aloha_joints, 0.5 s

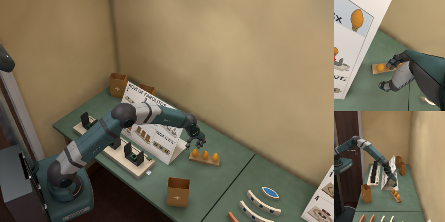R joints 0 49 78 32 -1, 700 16 130, -27 -2 -96, 96 2 -27, 51, tips 15 14 124, 24 80 125, 6 80 125. Torso joints 688. Base. Camera 42 -846 1451, 35 61 -70, 88 -48 2
[-0.002, 0.858, 1.356, 0.557, -0.024, 0.53, 0.015, 0.014, 0.124, 0.024, 0.080, 0.125, 0.006, 0.080, 0.125, 0.688, 0.000, 0.000, 0.000]

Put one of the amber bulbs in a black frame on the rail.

[0.015, 1.037, 1.081, 0.548, -0.370, 0.53, 0.016, 0.014, 0.124, 0.024, 0.080, 0.125, 0.006, 0.080, 0.125, 0.688, 0.000, 0.000, 0.000]
